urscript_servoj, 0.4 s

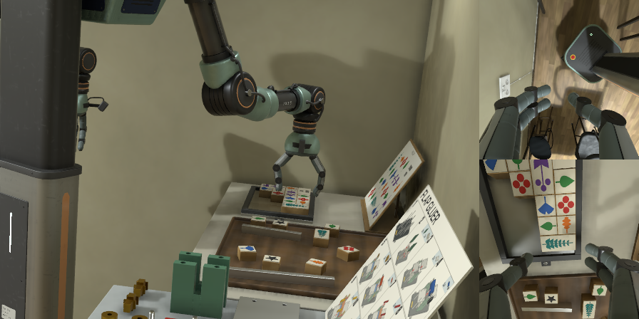R joints 13 11 77 11 -91 60, 484 -323 82, 0 0 -100, 46 -89 0, 79, tips 0 -49 146, 12 47 147, -12 47 147. L joints -37 -3 129 -3 -93 33, 220 228 119, 0 1 -100, -82 -58 0, 25, tips 0 22 145, 12 -21 146, -12 -21 146. Torso joints 894. Base. Camera -1187 -1261 560, 81 55 -21, 57 -82 9
servoj([0.2243, 0.1997, 1.3524, 0.1914, -1.5831, 1.0459]) # right
rq_move(96) # right
set_thumb([0.000, -0.049, 0.146]) # right
set_index([0.012, 0.047, 0.147]) # right
set_middle([-0.012, 0.047, 0.147]) # right
servoj([-0.6370, -0.0598, 2.2554, -0.0514, -1.6200, 0.5750]) # left
rq_move(204) # left
set_thumb([0.000, 0.022, 0.145]) # left
set_index([0.012, -0.021, 0.146]) # left
set_middle([-0.012, -0.021, 0.146]) # left
set_torso([0.894])
set_base([0.000, 0.000, 0.0000])

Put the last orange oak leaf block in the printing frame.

servoj([0.2253, 0.1969, 1.3515, 0.1878, -1.5837, 1.0462]) # right
rq_move(95) # right
set_thumb([0.000, -0.048, 0.146]) # right
set_middle([-0.012, 0.048, 0.147]) # right
servoj([-0.6347, -0.0533, 2.2536, -0.0452, -1.6212, 0.5792]) # left
rq_move(203) # left
set_thumb([0.000, 0.023, 0.145]) # left
set_base([0.032, 0.060, -0.1510])
